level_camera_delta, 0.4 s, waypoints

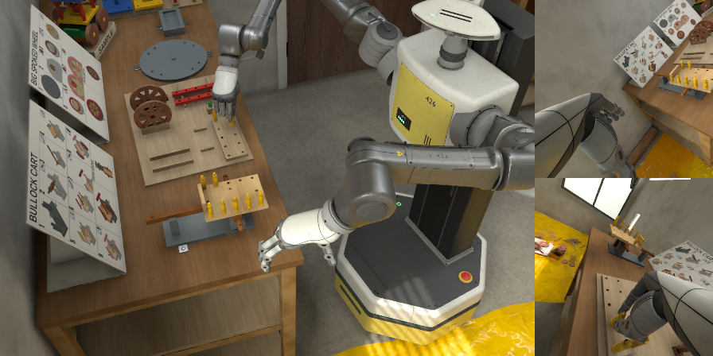R -149 1112 1259, -2 100 -6, -26 -6 -96, 0, tips 16 37 134, 18 60 135, 7 47 76, -11 43 67. L 32 880 592, 0 100 0, 100 0 -5, 104, tips 9 10 133, 25 -112 135, 7 -113 135, -11 -113 131. Base. Camera 1174, -3 74 67, 100 3 0

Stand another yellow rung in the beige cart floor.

R500459491500500500499t501510497i501490497m500500496r500501496 L500500500 B500500500
